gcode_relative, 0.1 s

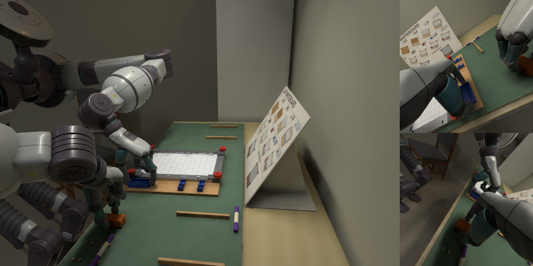R 602 -348 824, 0 0 -100, 0 100 0, 20, tips 21 30 153, 23 86 155, 8 54 93. L 609 -167 821, 1 -1 -100, -100 -1 -1, 38, tips 21 -19 153, 21 -100 154, 9 -56 79. Base. Camera 933 -871 1242, -16 93 -34, 99 16 -4

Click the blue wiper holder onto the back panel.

T2 G91 G1 X0.0 Y0.0 Z8.0 A0.0 B0.0 C0.0 S23.7
